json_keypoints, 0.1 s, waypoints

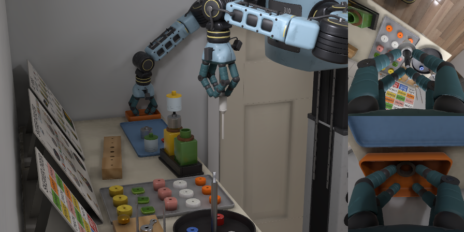R 417 -545 843, -2 -19 -98, 100 -9 0, 30, tips 19 -23 131, 19 23 131, -19 19 130, -19 -18 130. L 439 221 1123, 0 0 -100, -43 90 0, 16, tips 18 17 130, 19 -15 130, -19 -8 128, -19 6 129. Base. Camera 1055 1568 1521, -33 -90 -30, -94 35 -2
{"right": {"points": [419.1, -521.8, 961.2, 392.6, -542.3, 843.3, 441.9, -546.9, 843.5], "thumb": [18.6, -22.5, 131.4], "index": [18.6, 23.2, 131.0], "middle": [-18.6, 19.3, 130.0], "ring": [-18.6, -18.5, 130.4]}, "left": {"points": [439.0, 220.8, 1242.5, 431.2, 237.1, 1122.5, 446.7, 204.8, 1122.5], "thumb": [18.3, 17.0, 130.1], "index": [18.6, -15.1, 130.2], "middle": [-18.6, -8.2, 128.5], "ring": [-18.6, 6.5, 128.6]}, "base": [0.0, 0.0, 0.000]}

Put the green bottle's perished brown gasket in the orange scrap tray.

{"right": {"points": [418.9, -521.9, 960.5, 400.0, -543.1, 842.7, 434.4, -546.4, 842.8], "thumb": [18.6, -19.8, 130.9], "index": [18.6, 19.4, 130.3], "middle": [-18.6, 19.2, 130.1], "ring": [-18.6, -19.0, 130.3]}, "left": {"points": [439.1, 221.0, 1242.5, 434.3, 231.1, 1122.5, 443.8, 211.3, 1122.5], "thumb": [18.3, 13.3, 129.0], "index": [18.6, -8.4, 128.1], "middle": [-18.6, -7.2, 128.2], "ring": [-18.6, 7.2, 128.0]}, "base": [0.2, 0.7, 0.001]}
